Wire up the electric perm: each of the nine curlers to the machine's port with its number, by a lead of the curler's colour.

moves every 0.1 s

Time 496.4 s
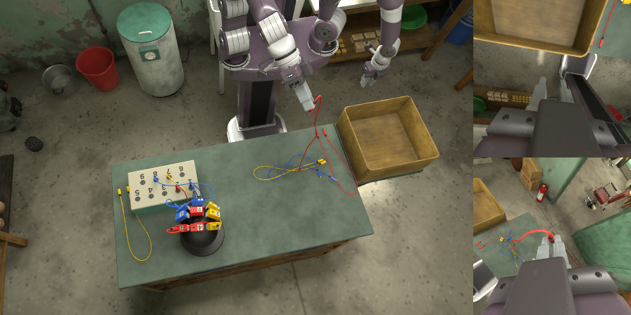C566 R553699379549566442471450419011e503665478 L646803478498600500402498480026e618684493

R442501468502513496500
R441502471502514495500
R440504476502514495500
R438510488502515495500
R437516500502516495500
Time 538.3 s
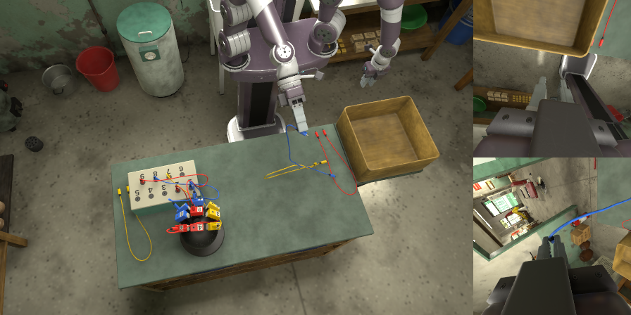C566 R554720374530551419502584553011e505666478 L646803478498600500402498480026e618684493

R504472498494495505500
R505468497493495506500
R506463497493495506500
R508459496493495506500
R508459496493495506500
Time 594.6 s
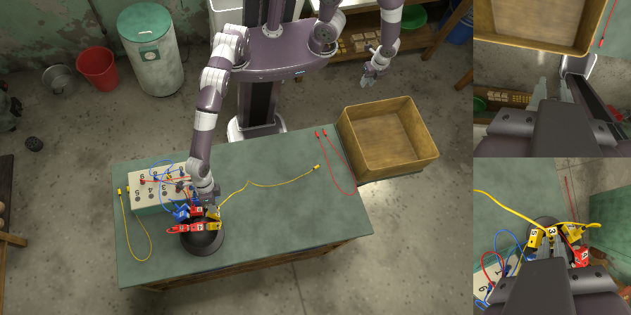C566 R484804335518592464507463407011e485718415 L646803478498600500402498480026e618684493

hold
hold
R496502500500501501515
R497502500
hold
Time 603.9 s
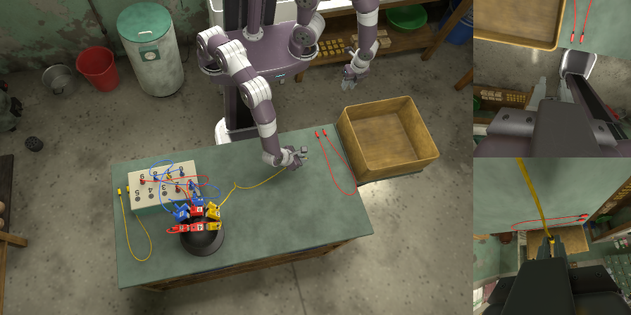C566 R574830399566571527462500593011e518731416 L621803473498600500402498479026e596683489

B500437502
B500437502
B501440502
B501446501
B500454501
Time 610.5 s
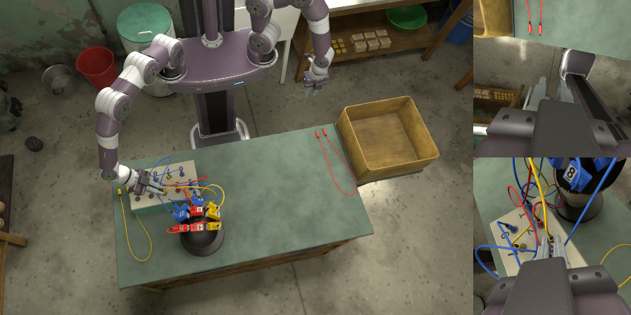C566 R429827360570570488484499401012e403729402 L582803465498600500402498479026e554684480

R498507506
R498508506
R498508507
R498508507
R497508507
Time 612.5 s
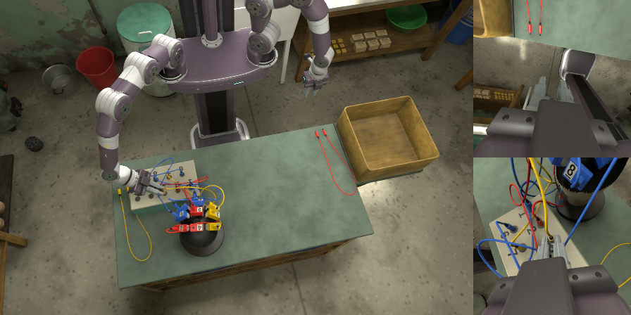C566 R429828360570571489484500401011e404729402 L582803465498600500402498479026e554684480

R501503505
R500504504
R499504504
R499505505
R499505505
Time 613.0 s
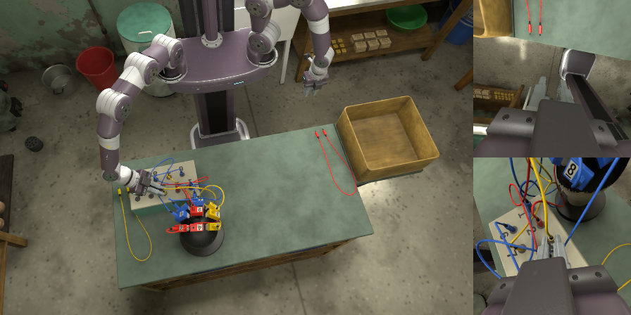C566 R430829360570571489484500401011e404729402 L582803465498600500402498479026e554684480

R499505505
R499505505
R499506506
R499507506
R499500501500500500500
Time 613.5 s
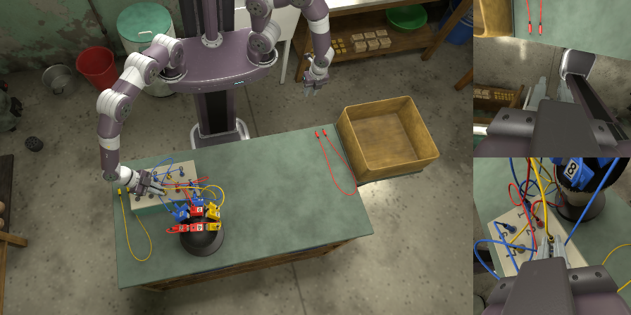C566 R430829360570570488484499401011e404730402 L582803465498600500402498479026e554684480

hold
R499501502
hold
hold
hold
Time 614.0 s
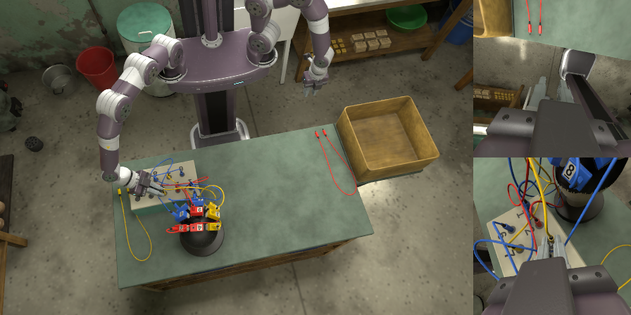C566 R430829359570570488484499401011e404730402 L582803465498600500402498479026e554684480

hold
R499500505
R499499507502501500500
R499499509503501501500
R497500508
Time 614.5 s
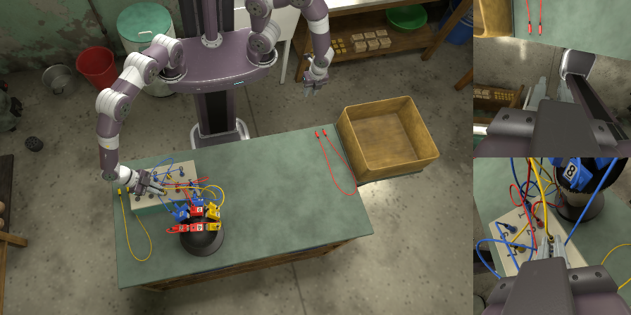C566 R429828360570570488484500401011e404729402 L582803465498600500402498479026e554684480

R495501506
R496503505
R497504505
R498505505
R498505506
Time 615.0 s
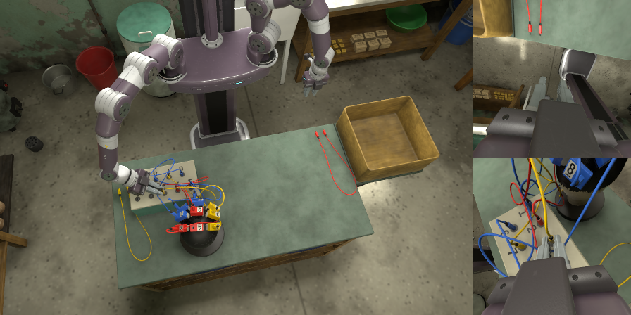C566 R428828360570571489484500401011e403729402 L582803465498600500402498479026e554684480

R499505506
R498506506
R498506506
R499499501500500500500
hold
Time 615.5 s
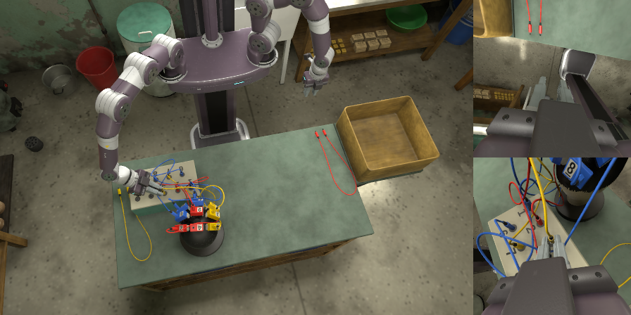C566 R429829360570570488484499401011e403730402 L582803465498600500402498479026e554684480

hold
R499502504
hold
hold
hold
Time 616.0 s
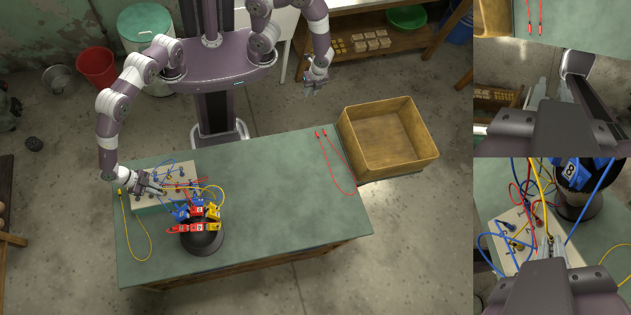C566 R428828360570570488485498401011e403730402 L582803465498600500402498479026e554684480

R499502506502501500500
R499501508503501501500
R500501507503501501500
R503502506
R504503505
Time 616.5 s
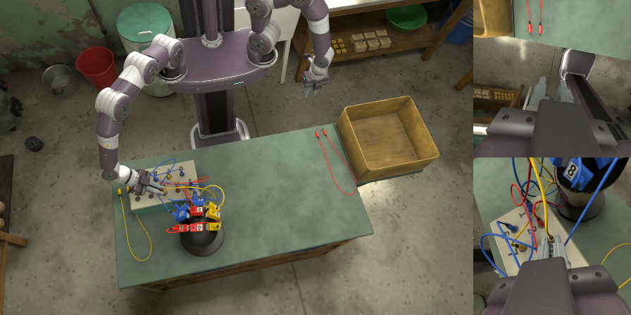C566 R429828360570570489484500401011e404729402 L582803465498600500402498479026e554684480

R502504504
R500505504
R499505504
R499505505
R499506505
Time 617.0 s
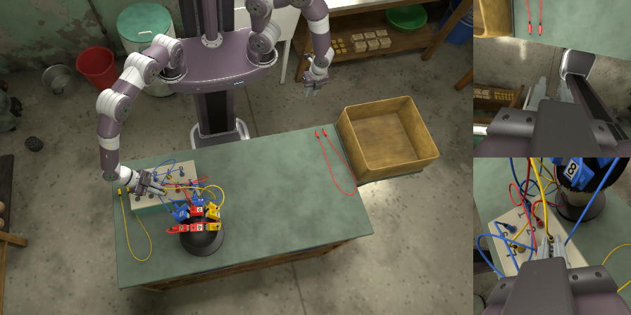C566 R430829360570570488484499401011e404730402 L582803465498600500402498479026e554684480

R499507505
R499507505
R499509505
R499510505
R499512505
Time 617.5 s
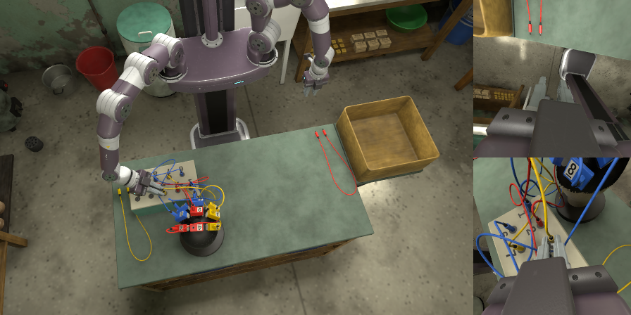C566 R430829360571569488484499401011e403731402 L583803465498600500402498479026e554684480

R499513505
R498500500500500500500
hold
hold
hold
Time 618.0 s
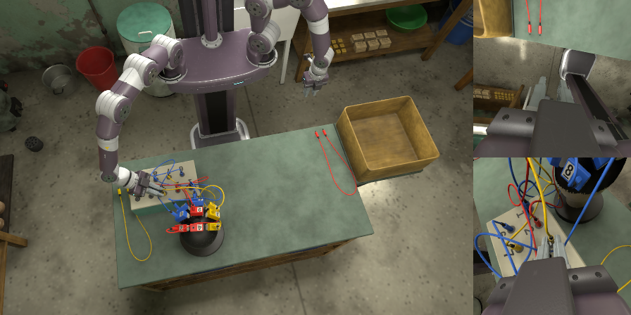C566 R429829359572569488485498401011e403731402 L582803465498600500402498479026e554684480

hold
R500501504
hold
R500500503
R500493502
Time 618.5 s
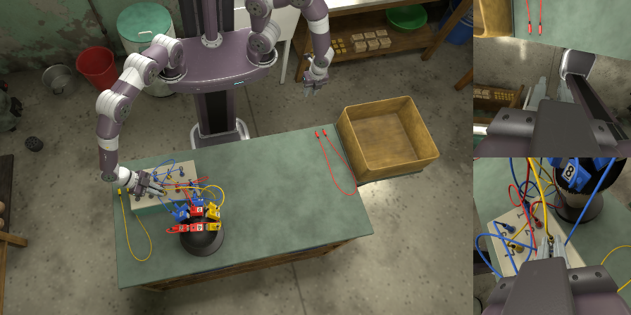C566 R429829359572569488485498401011e403731402 L582803465498600500402498479026e554684480

R500486501
R501480500
R502475500
R502472499
R502470499
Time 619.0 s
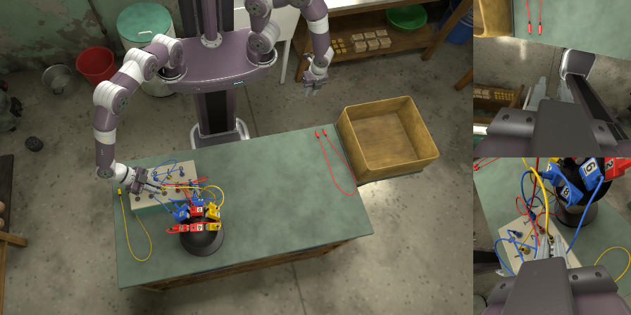C566 R429816358571569488484499401011e405722403 L582803465498600500402498479026e554684480

R501469498
R498468499
R494468499
R489471499
R482475499
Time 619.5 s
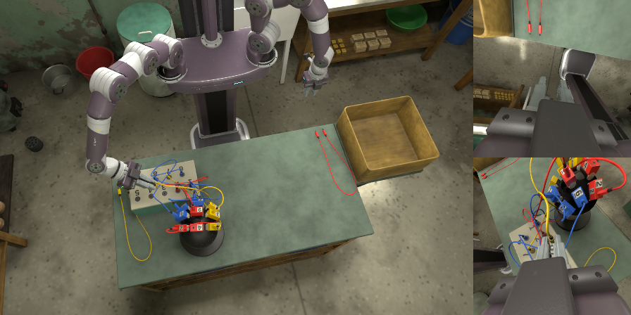C566 R426800357571569488484499401011e406711407 L582803465498600500402498479026e554684480

R477481499
R473488500
R473495499
R475501498
R477505498
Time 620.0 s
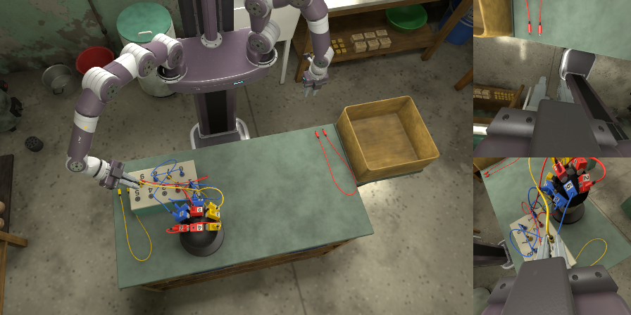C566 R412797356572569488485499401011e399713409 L582803465498600500402498479026e554684480

R482506497
R487507497
hold
R499500501
hold
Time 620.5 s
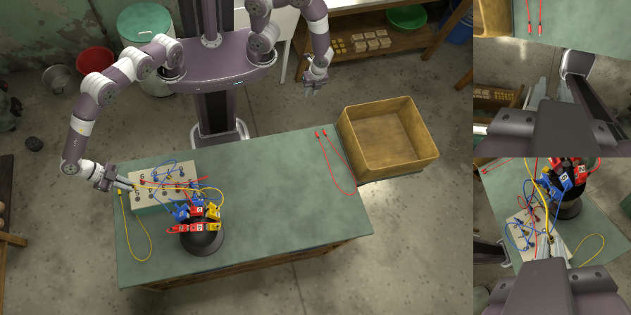C566 R407800355571569488484499401011e396718409 L582803465498600500402498479026e554684480

hold
hold
hold
R501499501
R502498501
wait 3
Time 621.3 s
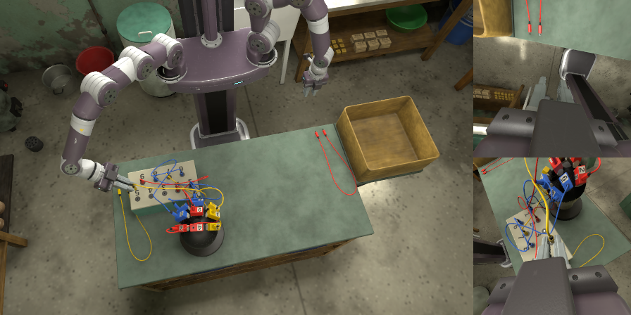C566 R408799355571569488484499401011e396718409 L582803465498600500402498479026e554684480

R501505503501500501500
R502511505501500502500
R502515505
R502517504
R502520503
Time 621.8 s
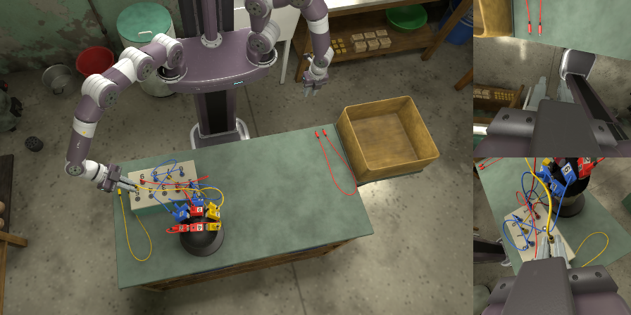C566 R409806356570570489484500401011e396721408 L582803465498600500402498479026e554684480

R503522502
R503523501
R504524501
R507524502
R511522503
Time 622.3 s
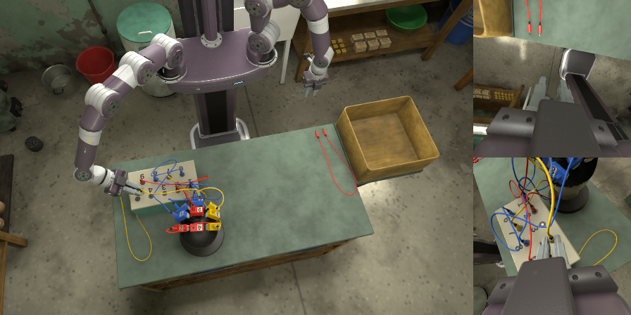C566 R411819356570570489485500401011e396730406 L582803465498600500402498479026e554684480

R515519504
R519514505
R521509506
R522505507
R521501507
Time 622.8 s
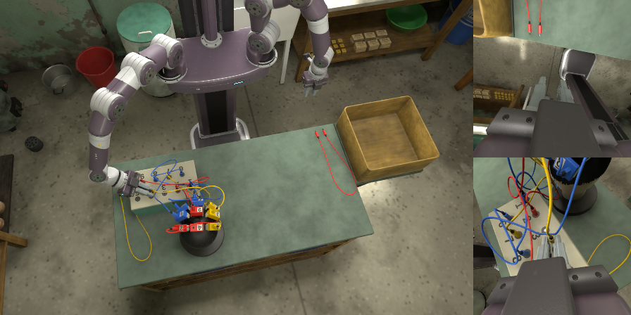C566 R421826359570570489484500401011e400731403 L582803465498600500402498479026e554684480

R519499506
R516497506
R514496505
R508497503
R502498502
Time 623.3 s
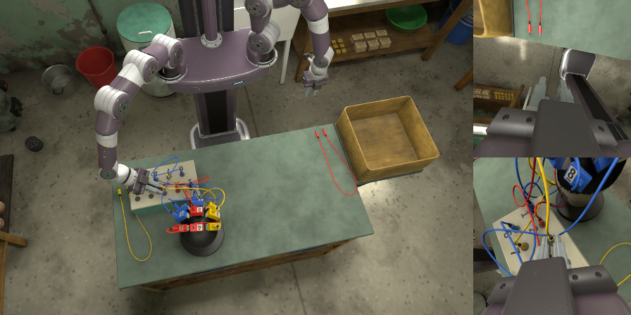C566 R429826361570571489484500401011e404727403 L582803465498600500402498479026e554684480

hold
hold
hold
R501501501
R501503501501500500500
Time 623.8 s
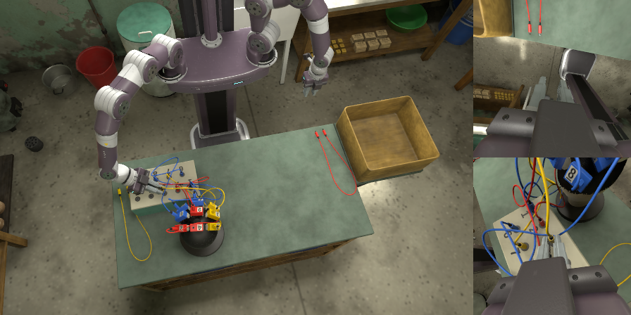C566 R429826361570570489484500401011e404727403 L582803465498600500402498479026e554684480

R501505501
R500505501
R500504501
R500503501
R500502501
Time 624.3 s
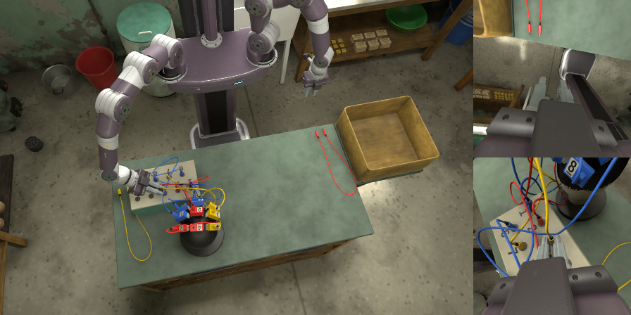C566 R429829361570570490484501401011e404730402 L582803465498600500402498479026e554684480

R500502501
R500502502
R501503502
R501504502
R500504501500500501500
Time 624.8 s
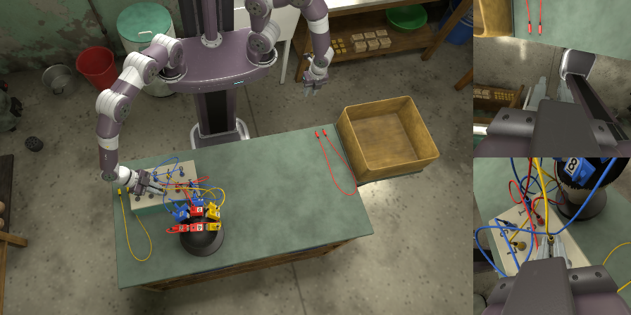C566 R429830361571570489484501401011e403731402 L582803465498600500402498479026e554684480

R500505501
R500506502
R500507502
R500508502
R500509502
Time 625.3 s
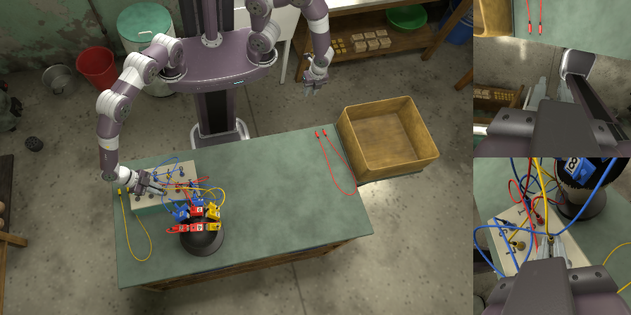C566 R429830361571570489484500401011e403732402 L582803466498600500402498479026e554684480

R500510501
R500510501
R500510501
R500510501
R499500500500500500500
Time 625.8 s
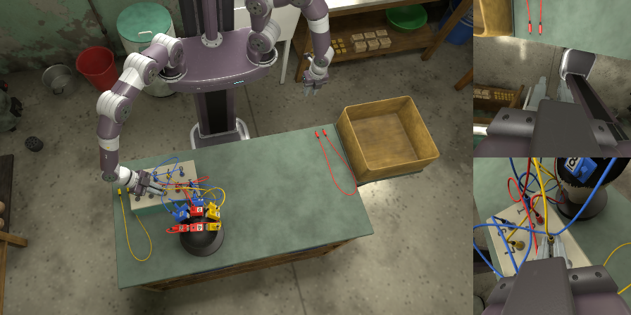C566 R429832361571569489485500401011e403734402 L582803466498600500402498479026e554684480

R500500500501500501500
hold
hold
hold
hold
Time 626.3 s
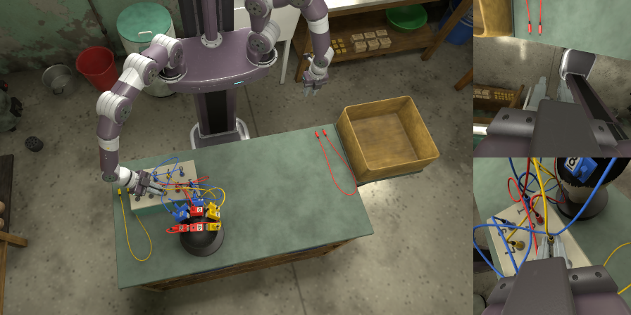C566 R429832361571570490485501401011e403733402 L582803465498600500402498479026e554684480

R500500501500501502515
hold
R500499501500500500500
R499496500
R495489501
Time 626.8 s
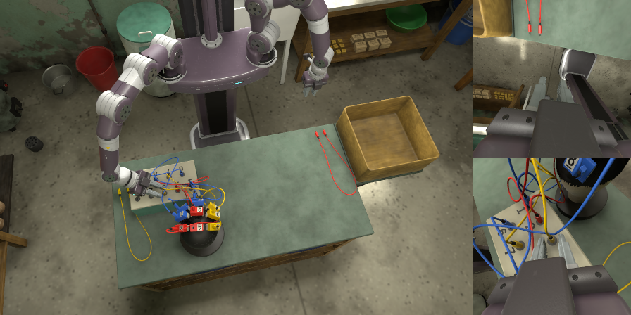C566 R428831361570570489484501401026e403732402 L582803465498600500402498479026e554684480

R491479502499500501500
R491468499493502505500
R496459494486503509500
R508454487480504512500
R519454483477505514500
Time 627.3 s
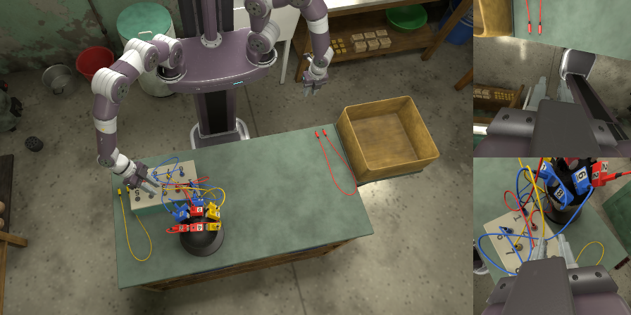C566 R428811356558575468480475405026e407712408 L582803465498600500402498479026e554684480

R524460482478505514500
R525467482479505512500
R524472483481504511500
R522475484482504511500
R522478485483504510500
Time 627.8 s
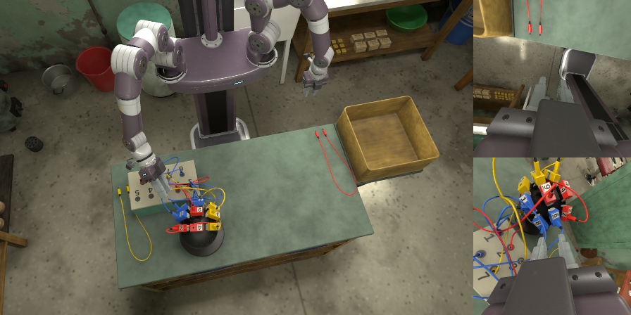C566 R441795347538568437483439423026e424696417 L582803465498600500402498479026e554684480

R521479485484504509500
R521479485484504509500
R519480486484504509500
R516483489485503509500
R513484490487503508500
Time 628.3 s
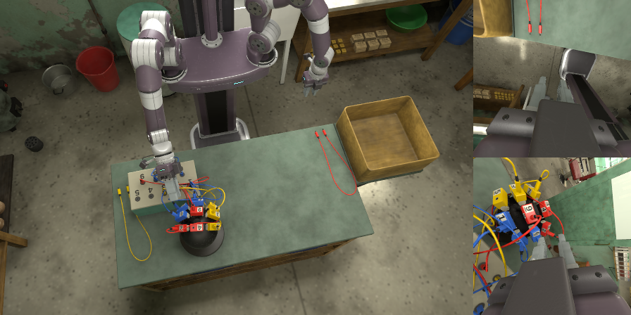C566 R452785339523553418491417444026e436696424 L582803465498600500402498479026e554684480

R510487492490503506500
R507490495492502504500
R503494497495501502500
hold
R499499501
hold
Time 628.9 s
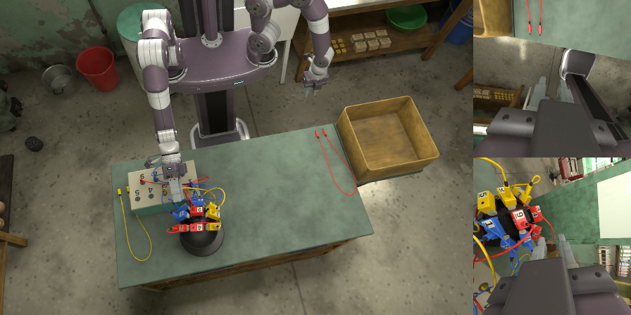C566 R454782337518546413494412453026e440697425 L582803465498600500402498479026e554684480

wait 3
R498500501
hold
R499499501
hold
hold
R497491506500501500500
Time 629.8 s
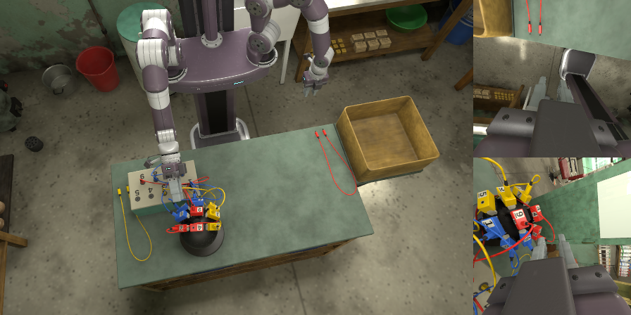C566 R454782337518546413494412453026e440697425 L582803465498600500402498479026e554684480

R494484514502502500500
R487486525507506499500
R480492535512510497500
R475499545517513496500
R471506550521515496500
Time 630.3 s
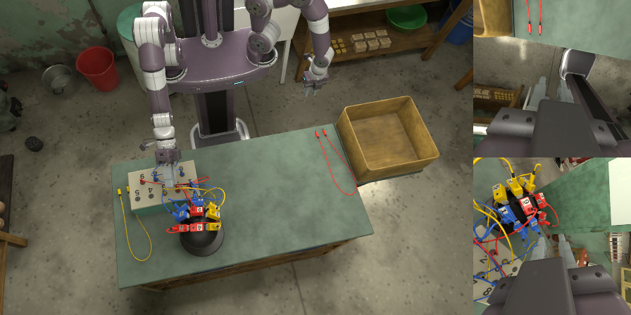C566 R446777352509559419484421441026e439686438 L582803465498600500402498479026e554684480

R469511552524516496500
R471514549524515495500
R478512537520512496500
R485508525515509497500
R488507518513507498500
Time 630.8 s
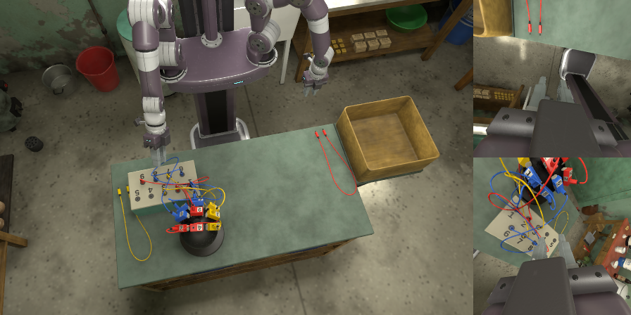C566 R433782373498583445463448423026e436679448 L582803465498600500402498479026e554684480

R488506517513506498500
R489505516512506498500
R489505515511506498500
R490505514511506498500
R491505514511505498500
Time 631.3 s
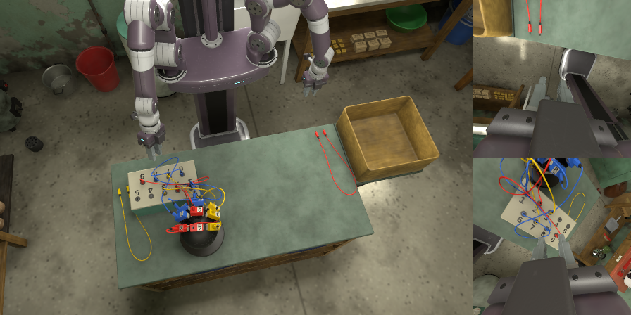C566 R428786381496593465452467418026e434678446 L582803465498600500402498479026e554684480

R492504514511505498500
R488507520513508498500
R481512531516514497500
R475516542515520496500
R471518548511524496500
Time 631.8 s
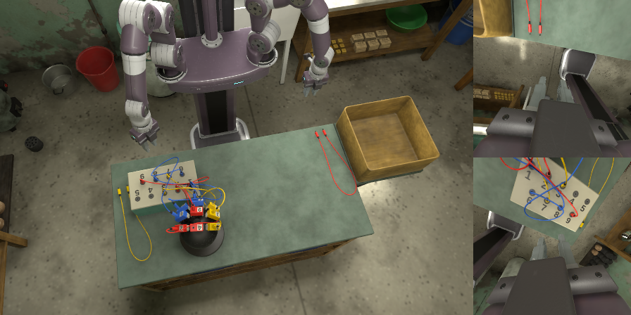C566 R419791395497599490434490425026e430679443 L582803465498600500402498479026e554684480

R470519550506526497500
R471519550504528498500
R474517545504527499500
R478514538503524500500
R483510529502520500500 L500500500
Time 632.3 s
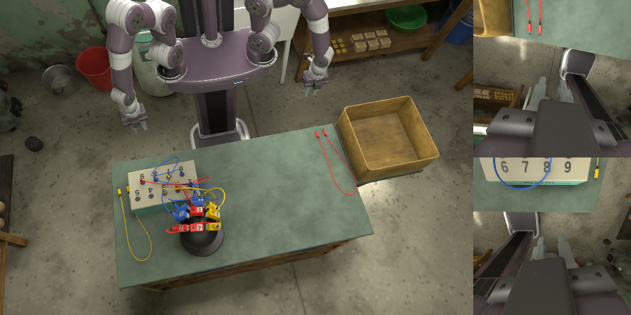C566 R405801419500600498407499464026e421680446 L582803465498600500402498479026e554684480

R487507521501515500500
R492504514501509500500
R497501507501504501500
R499500502
hold
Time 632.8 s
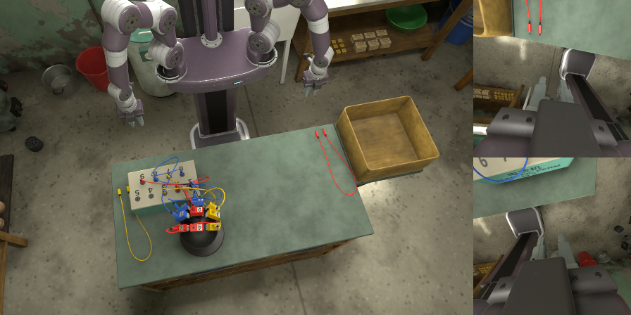C566 R401803425500600500402500478026e418681448 L582803465498600500402498479026e554684480

R500499500500500500500
R500499500
hold
L502503498501500501518
L506510493503500503500e518508487
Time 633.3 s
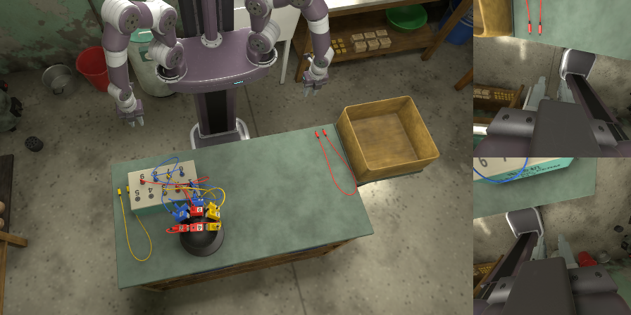C566 R401803425500600500402500478026e419681448 L582803465497600500402498479043e555684479

Re499499500 L511517487506500505500e530514477
L515523482508500506500
L520529477511500506500
L523534472513499505500
L524538470515499504500
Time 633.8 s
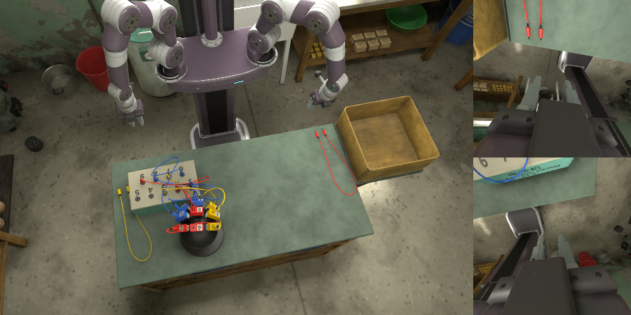C566 R401803425500600500402500478026e418681448 L590815456487598515403491478044e573699462

L524542471516500502500
L522546475516500500500
L519548481514500497500
R499500501 L513546488512500496500e509558474
L508541495508500497500e508546480
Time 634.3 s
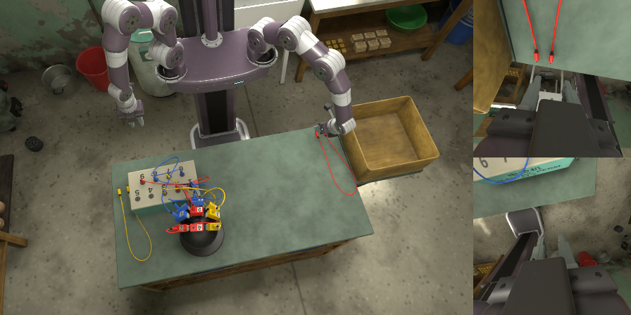C566 R401803425500600500402500478026e418681448 L602842443485588545403497474044e583733443

L504535500505501498500e507535487
Re501501500 L501528503e503526495
L500518504
L499508503499500499500
hold
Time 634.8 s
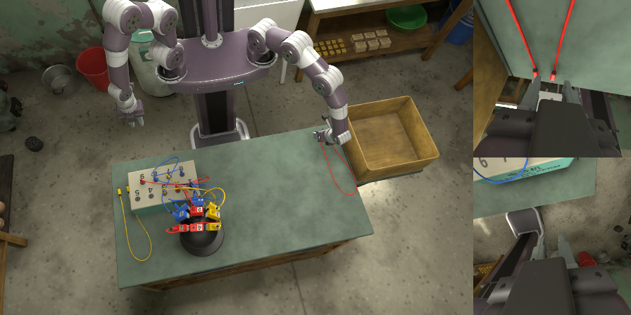C566 R401803425500600500402500478026e419681448 L603855443487586549403500475044e585746440

hold
hold
L500500501500499500482
L499502503
L498503504499498499500
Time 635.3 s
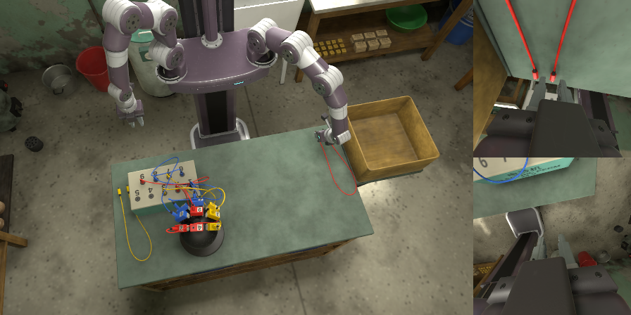C566 R401803425500600500402500478026e419681448 L603856444487586549403500474026e585746440

L498503504499498499500
L498503504500498500500
L498504504500498500500
L498504503
L499504502
